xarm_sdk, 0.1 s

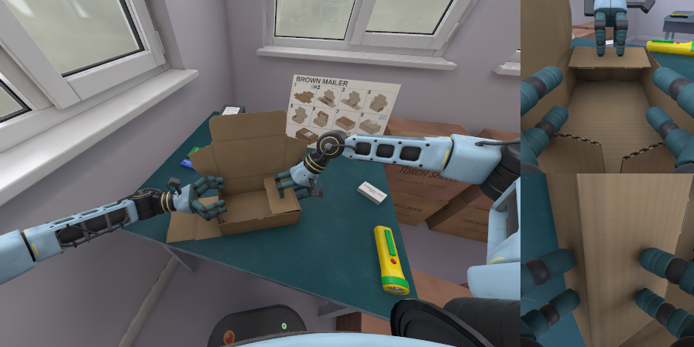R 448 -150 63, -1 46 -89, -2 89 46, 42, tips 19 -29 113, 19 30 114, -19 30 114, -19 -30 114. L 451 51 105, 2 -100 -1, -100 -2 0, 67, tips 19 42 126, 19 -42 127, -19 -42 126, -19 42 127. Base. Head -9 47. Camera 127 -14 532, 67 -11 -73, -16 -99 0
right.set_servo_cartesian([447.6, -149.9, 63.0, 152.3, -0.2, -178.7])
right.set_gripper_position(323)
right.move_thumb(18.6, -29.1, 113.2)
right.move_index(18.6, 29.5, 113.6)
right.move_middle(-18.6, 29.8, 113.8)
right.move_ring(-18.6, -29.7, 113.7)
left.set_servo_cartesian([450.6, 51.0, 104.7, -163.7, -89.5, -105.4])
left.set_gripper_position(510)
left.move_thumb(18.6, 41.7, 126.5)
left.move_index(18.6, -41.5, 126.7)
left.move_middle(-18.6, -41.7, 126.5)
left.move_ring(-18.6, 41.8, 126.6)
base.move(0.0, 0.0, 0.0)
head.move(-9.0, 47.2)

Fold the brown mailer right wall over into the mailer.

right.set_servo_cartesian([449.2, -150.8, 45.2, 162.5, 0.0, -178.7])
right.set_gripper_position(297)
right.move_thumb(18.6, -26.5, 112.6)
right.move_index(18.6, 26.5, 113.0)
right.move_middle(-18.6, 27.1, 113.5)
right.move_ring(-18.6, -26.6, 113.0)
left.set_servo_cartesian([451.7, 51.9, 94.6, 87.3, -88.5, 3.7])
left.set_gripper_position(514)
left.move_thumb(18.6, 41.7, 127.3)
left.move_index(18.6, -41.6, 126.7)
left.move_middle(-18.6, -46.7, 126.4)
left.move_ring(-18.6, 43.8, 126.4)
